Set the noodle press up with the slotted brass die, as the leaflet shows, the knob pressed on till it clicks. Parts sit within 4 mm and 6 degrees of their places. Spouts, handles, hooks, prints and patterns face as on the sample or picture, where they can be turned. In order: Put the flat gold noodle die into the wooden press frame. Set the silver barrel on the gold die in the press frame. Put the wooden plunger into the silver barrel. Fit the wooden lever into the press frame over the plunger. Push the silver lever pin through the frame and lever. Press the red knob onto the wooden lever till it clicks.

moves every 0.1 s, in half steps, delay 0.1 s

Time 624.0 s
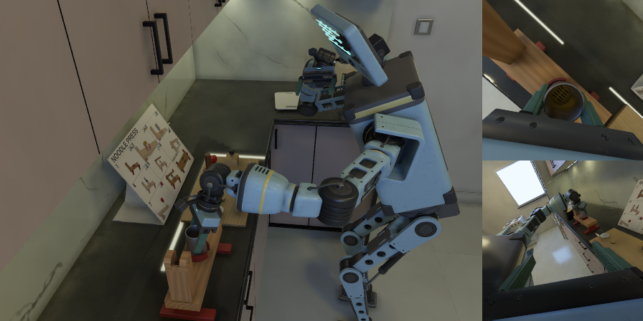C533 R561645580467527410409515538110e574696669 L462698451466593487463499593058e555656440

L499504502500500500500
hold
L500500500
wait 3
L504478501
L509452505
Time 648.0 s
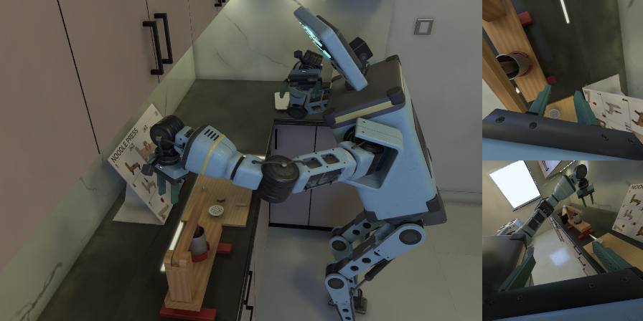C533 R546645575463527411410515542110e562696663 L444675477487599500428491569044e520647454

L519516603500538506500
L522514600500536506500
L524518600498536506500
L526516601498538506500
L528516600498538506500
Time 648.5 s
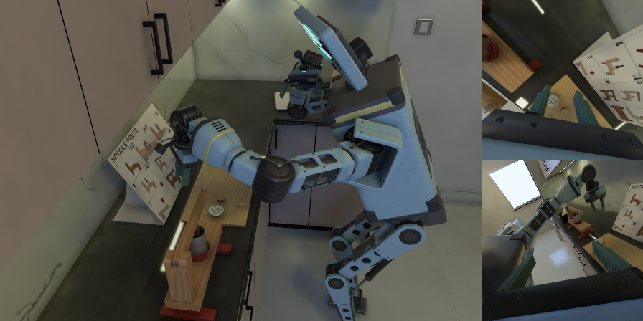C533 R546645575463527411410515542110e562696663 L451680507481598503461489591044e517650458

L531516598498536506500e486502525
L531516598500536506500e484498529
L534514597500536506500
L537518598498538506500
L536518596498536508500
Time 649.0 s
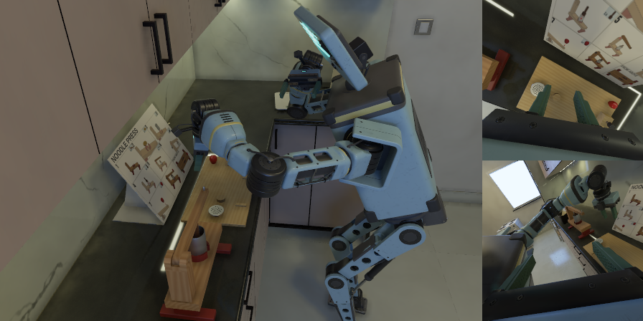C533 R546645575463527411410515542110e562696663 L460684534477597509496490599044e512651466

L538518597498536508500
L540518597498538506500e483502547
L539518595498538506500e484498549
L540518595498536506500
L540522595498536506500
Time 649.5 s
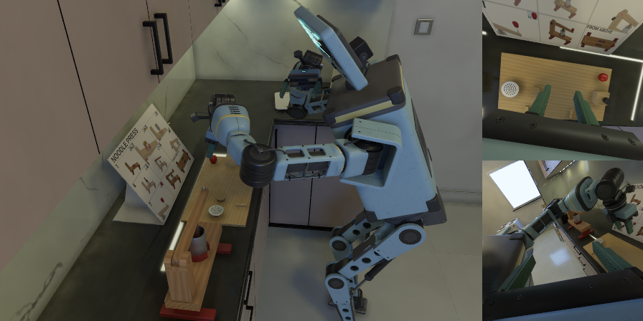C533 R546645575463527411410515542110e562696663 L470689558475596514527493596044e508652477

L542522596499538508500
L541526593499538508500
L541528593498536506500
L539534593498534506500e494508570
L535536587498530506500
